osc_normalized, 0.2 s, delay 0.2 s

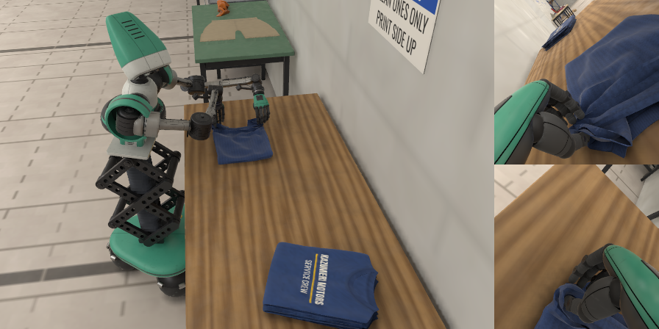R 336 221 847, 5 -29 -96, -18 94 -29, 19, tips 15 29 124, 21 63 125, 4 63 125, -13 63 121, -28 64 109. L 564 251 848, 5 -28 -96, -16 94 -29, 18, tips 15 -29 125, 21 -63 125, 4 -63 125, -12 -63 122, -28 -63 109. Base. Camera 638 -1705 2019, -6 80 -60, 100 5 -3

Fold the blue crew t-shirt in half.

[-0.010, 0.035, -0.014, 0.077, 0.016, 0.002, 0.39, 0.000, -0.018, 0.000, 0.000, 0.019, 0.000, 0.000, 0.018, 0.001, 0.000, 0.019, 0.000, 0.000, 0.023, 0.000, -0.003, 0.033, -0.011, 0.080, 0.017, 0.000, 0.39, 0.000, 0.021, -0.001, -0.001, -0.020, 0.000, 0.000, -0.019, 0.000, 0.000, -0.020, 0.000, 0.000, -0.021, 0.000, 0.000, 0.000, 0.000]
